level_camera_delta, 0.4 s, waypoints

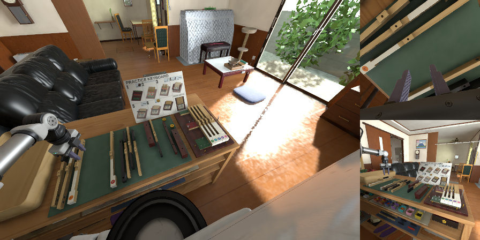R -489 536 290, 1 100 0, -4 0 100, 38. Base. Camera 657, 0 72 69, 100 0 0

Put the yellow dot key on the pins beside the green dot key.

R419523466500467500500 B500500500
